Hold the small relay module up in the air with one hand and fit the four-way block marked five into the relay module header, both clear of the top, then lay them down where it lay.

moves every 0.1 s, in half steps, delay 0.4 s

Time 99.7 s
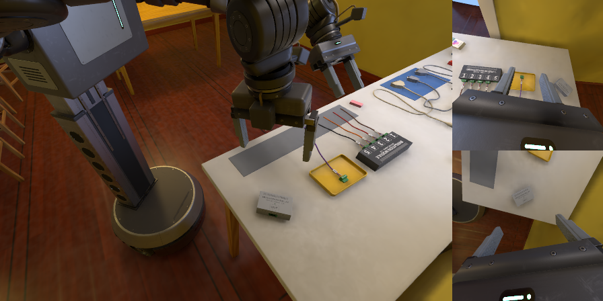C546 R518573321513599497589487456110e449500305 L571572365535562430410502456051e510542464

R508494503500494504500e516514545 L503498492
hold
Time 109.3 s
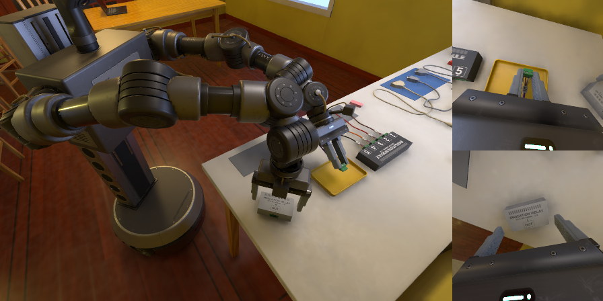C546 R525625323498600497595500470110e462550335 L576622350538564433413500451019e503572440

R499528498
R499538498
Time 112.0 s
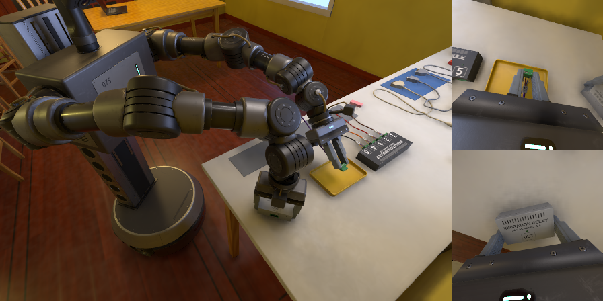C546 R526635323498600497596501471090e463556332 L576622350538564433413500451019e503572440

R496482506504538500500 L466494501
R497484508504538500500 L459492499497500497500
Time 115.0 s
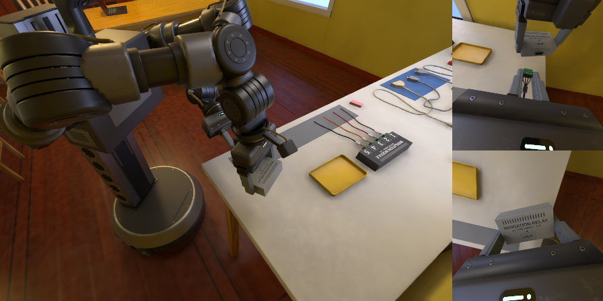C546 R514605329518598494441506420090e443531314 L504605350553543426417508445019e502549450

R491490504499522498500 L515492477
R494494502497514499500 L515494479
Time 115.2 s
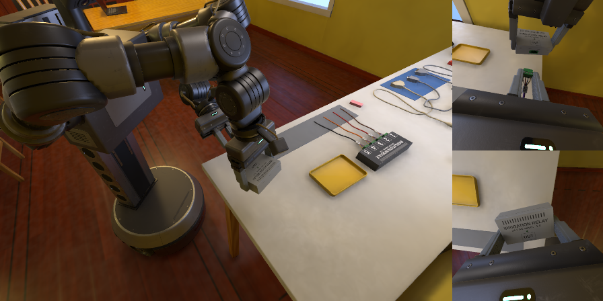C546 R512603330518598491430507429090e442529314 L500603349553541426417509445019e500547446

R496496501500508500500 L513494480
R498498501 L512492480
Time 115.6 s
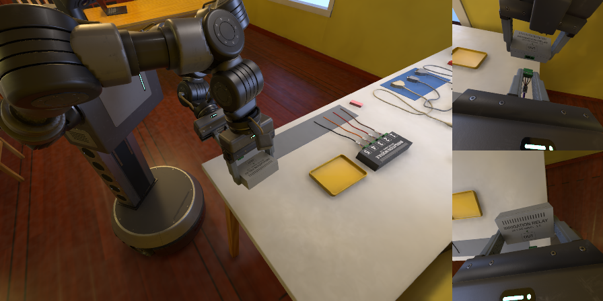C546 R510601331518597487418508444090e441526317 L501602345554540426417509445019e499547443

L504498494
L501498497
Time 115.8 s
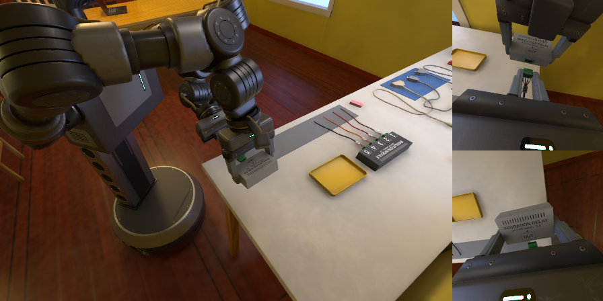C546 R510601331518597487416508446090e441526317 L503601342554540426417509445019e499547443

L499498498
L501498497
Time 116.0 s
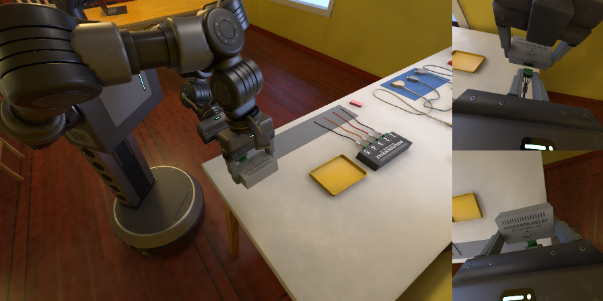C546 R510601331518597486416508446090e441526317 L504601341554540426417509445019e499548442

hold
hold
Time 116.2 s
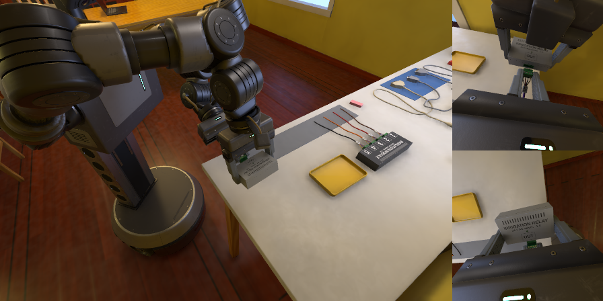C546 R510601331518597486416508446090e441526317 L504601340554540426417509445019e499548442

hold
hold
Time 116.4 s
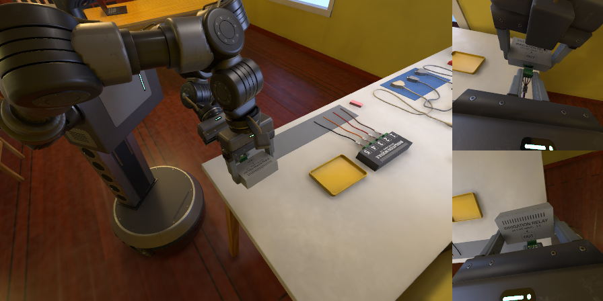C546 R510601331518597486416508446090e441526317 L504600340554540426417509445019e499548442

hold
hold
L501502497
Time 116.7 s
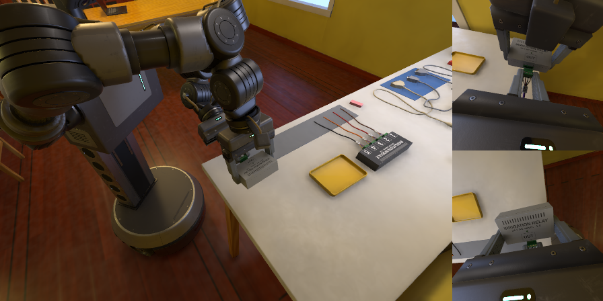C546 R510601331518597486416508446090e441526317 L504600340554540426417509445019e499548442

L503502497501500502500
L503502497
L503500497
L503498497
L501498497
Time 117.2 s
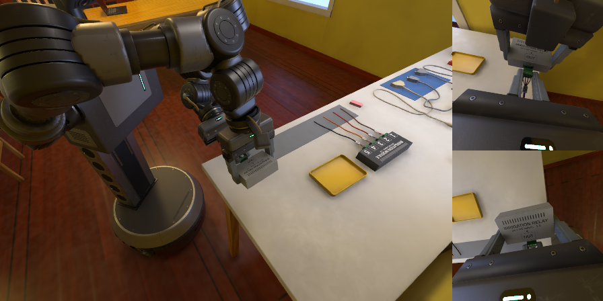C546 R510601331518597486416508446090e441526317 L505601339553540426417509445019e499548442

R498500501 L501498497
R497500503 L502498495
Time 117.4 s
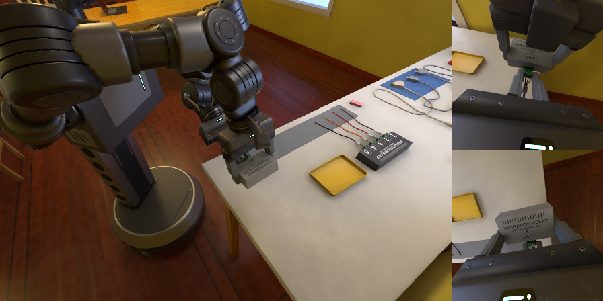C546 R510601331518597486416508446090e441526317 L505601339553541426417508445019e499548442

R498498505 L506498493
R496498506503500501500 L505498491
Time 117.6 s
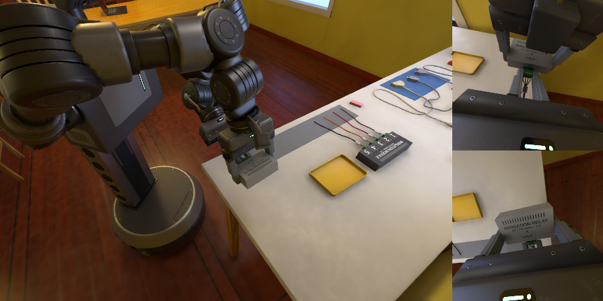C546 R510601331518597486416508446090e441526317 L505601339553541426417508445019e499549442

L506500493497498499500
L504500494
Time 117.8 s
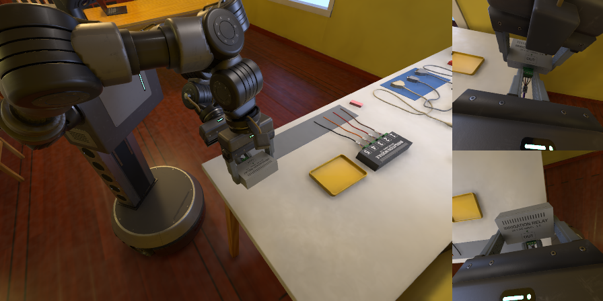C546 R510601331518597486416508446090e441526317 L505601338553541426417508445019e499549442

R497498508
hold
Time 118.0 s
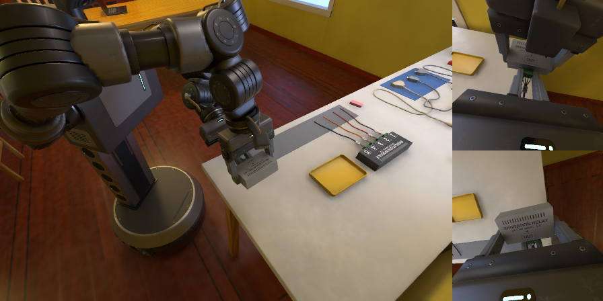C546 R510601331518597486416508446090e441526317 L506600338553541426417508445019e499549442

hold
R496498510 L506500493
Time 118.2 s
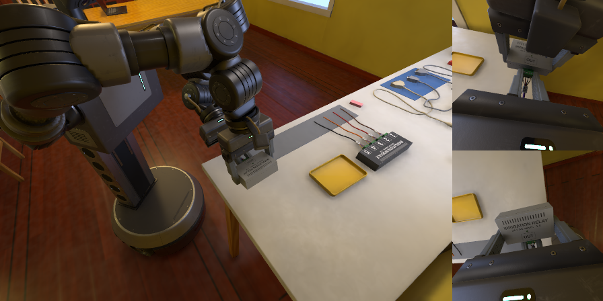C546 R510601331518597486416508446090e441526317 L506601338553541426417508445019e499549441

R494498511 L507500491
R494496513503498503500 L509500490
R493496514 L509498490
R493496516 L510500487
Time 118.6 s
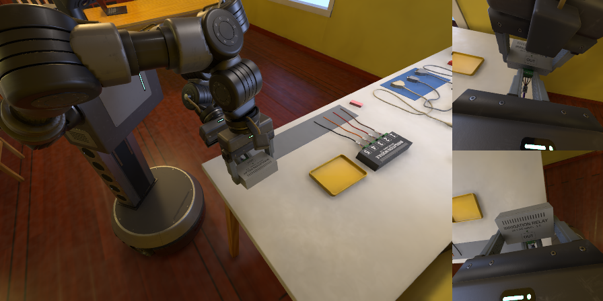C546 R510601331518597486416508446090e441526317 L506600338553541426417508445019e498549441

R491496516 L511500485
L513500484
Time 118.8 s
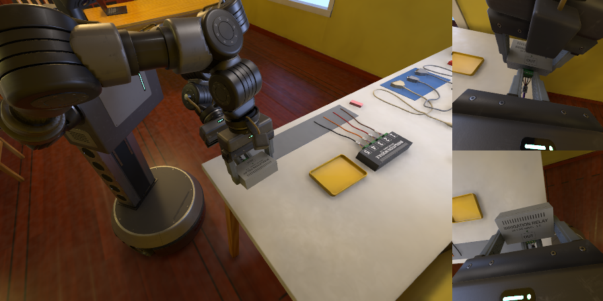C546 R510601331519597486416508446090e441526317 L506601338553541426417508445019e498549441

R493496516506498504500 L512500487
L514498486
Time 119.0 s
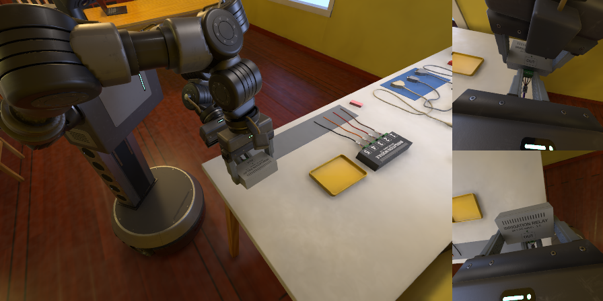C546 R510601331518597486416508446090e441526317 L506600337553541426417508445019e498549441

R492496518
hold
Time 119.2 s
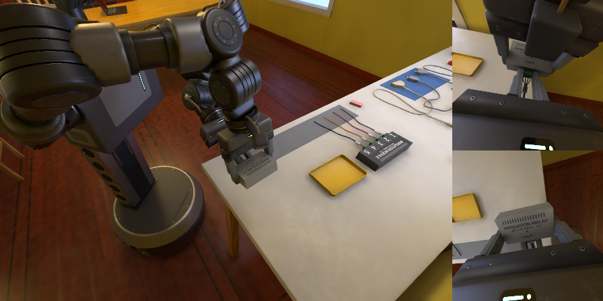C546 R510601331518597486416508446090e441526317 L506600337553541426417508445019e498549441

Re497490508
R493498516 L511500489
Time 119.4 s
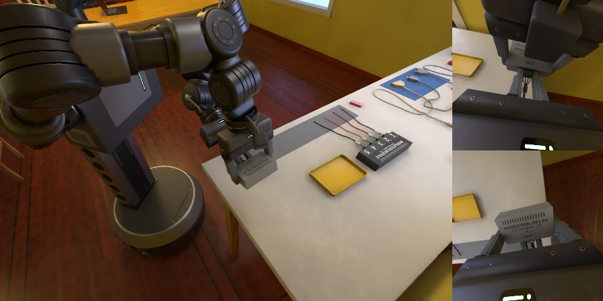C546 R510601331518597486416508446090e441526317 L506600337553541426417508445019e498549441

R496498512503498501500e497488510 L509500494
R499498509e497490510 L506500498
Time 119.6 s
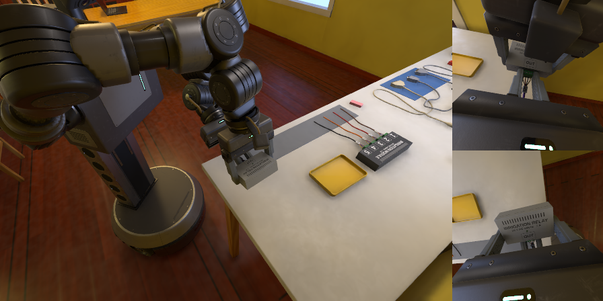C546 R510601331518597486416508446090e441526317 L506600336553541426417508445019e498549441

R501498504500500500500e500494506 L503498501
R502498499 L501500502500500500500
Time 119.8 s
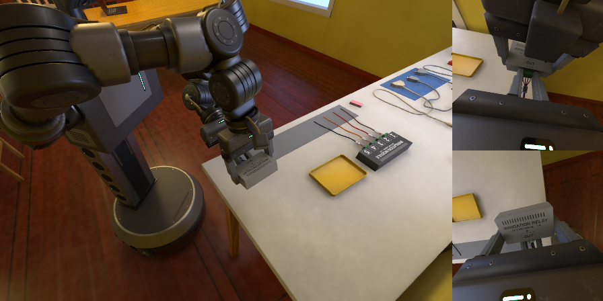C546 R510601331518597486416508446090e441525317 L506600336553541426417508445019e498549441

R502498495 L499500503
hold
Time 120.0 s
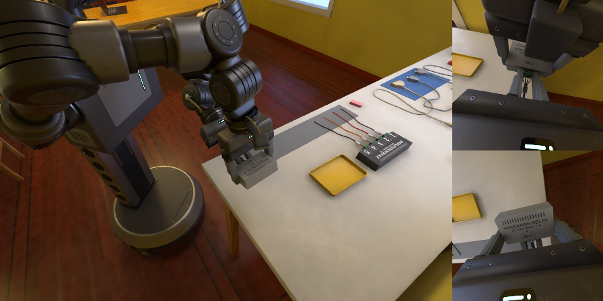C546 R510601331518597486416508446090e440524318 L506600337553541426417508445019e498549441

L497500503
hold
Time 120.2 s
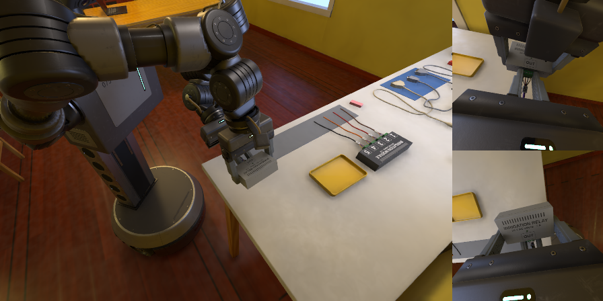C546 R510601331518597486416508446090e440524318 L506600337554540426417508445019e498549441

hold
R501498497
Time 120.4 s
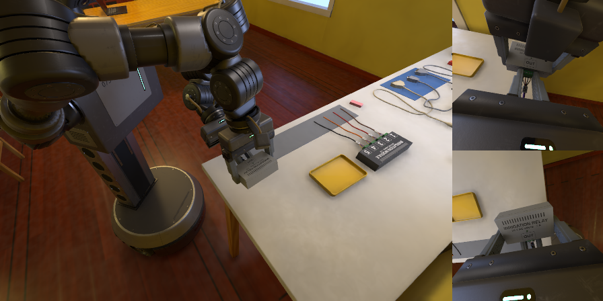C546 R510601331518598487416508446090e440524318 L506600337553540426417508445019e499549441

R500498500 L498500501501500502510
L498498501501500502508
hold
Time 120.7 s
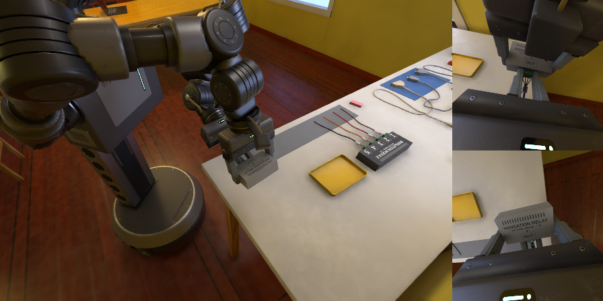C546 R510601331517598487416508446090e440524318 L506600337554540426417508445019e499549441

L501498502
L499500503
L495496509
